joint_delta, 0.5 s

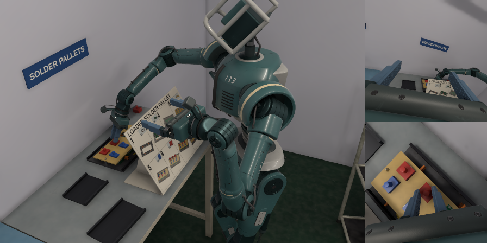R joints 71 55 -95 88 70 -47 -157, 553 -300 59, 39 13 -91, 29 -96 -1, 26. L joints 38 34 30 121 -83 91 -4, 409 276 512, 60 -80 -7, -79 -60 10, 110. Torso joints 497. Base. Camera 536 1130 1041, -18 -82 -55, -97 24 -4

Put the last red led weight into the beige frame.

R511511506520494483521503 L500500500500500500500500 B500500500
